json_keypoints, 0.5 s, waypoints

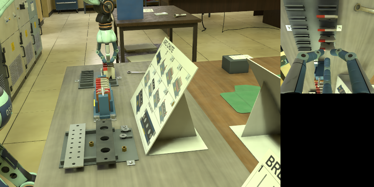R 488 243 114, 1 0 -100, 86 -50 1, 20, tips 0 -18 147, 16 9 146, -16 9 146. Base. Camera 448 -1238 530, 12 92 -37, 99 -14 -3
{"arm": {"points": [487.2, 243.4, 234.1, 471.0, 252.9, 114.0, 505.4, 232.8, 114.3], "thumb": [0.0, -17.9, 146.7], "index": [15.6, 9.0, 146.3], "middle": [-15.5, 9.0, 146.3]}, "base": [0.0, 0.0, 0.000]}

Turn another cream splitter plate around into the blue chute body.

{"arm": {"points": [488.3, 246.2, 199.6, 475.9, 253.6, 79.4, 502.9, 237.8, 79.7], "thumb": [0.0, -12.9, 146.7], "index": [11.6, 7.0, 146.3], "middle": [-11.5, 7.0, 146.3]}, "base": [-0.1, 0.0, 0.000]}
